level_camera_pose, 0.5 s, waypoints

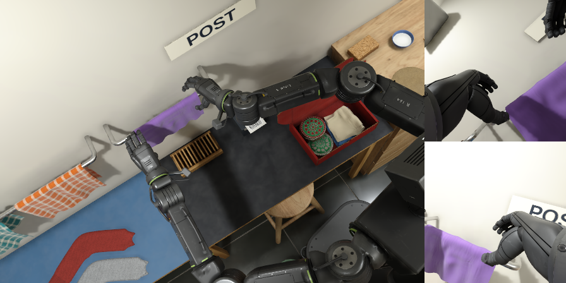R -257 990 517, -68 72 12, -43 -53 73, 53, tips 12 7 104, 18 72 105, 3 72 105, -10 72 102, -23 74 92. L -411 1011 397, -43 53 73, 28 85 -45, 52, tips 12 -7 104, 18 -72 105, 3 -71 105, -11 -72 102, -23 -74 92. Base. Camera 1502, -18 92 35, 98 19 0
R436748379432572512457447573053t500500500i500500500m500500500r500500500l500500500 L397753349457553573528585455052t500500500i500500500m500500500r500500500l500500500 B500500500

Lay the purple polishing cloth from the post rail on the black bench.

R434755383431572512457447573051t500502500i500499500m500499500r500499500l500498500 L394758356457553573527585455051t500499500i500502500m500501500r500501500l500502500
